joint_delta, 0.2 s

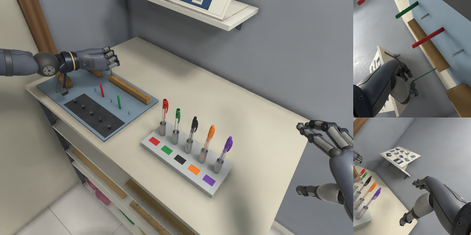R joints 27 77 -49 110 21 15 49, 537 -258 240, 54 49 -68, 51 45 73, 96, tips 15 -12 123, 21 106 124, 4 106 125, -13 107 122, -28 104 102. L joints 20 59 -43 83 59 13 -80, 640 417 118, 91 37 -19, -37 93 0, 6, tips 17 -32 106, 18 -61 108, 7 -44 74, -10 -41 66, -22 -39 59. Torso joints 817. Base. Camera 214 -182 553, 58 38 -72, 61 -79 8

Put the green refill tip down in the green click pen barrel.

Rt500500500i500500500m500500500r500500500l500500500 L500500500500500500500494t500495500i500505500m500500500r500500500l500500500 B500500500
